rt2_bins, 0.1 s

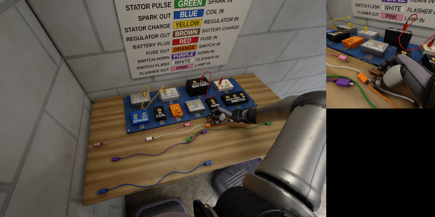R 449 -363 12, 0 67 -74, 100 0 0, 14, tips 12 20 104, 13 57 105, 5 36 62, -9 34 55. Base. Head -14 52. Camera 123 -21 612, 60 -15 -78, -25 -97 0

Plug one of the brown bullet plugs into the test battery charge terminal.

0 128 128 128 128 128 128 229 128 128 128 128 128 128 128 128 128 128 128 128 128 128 128 128 128
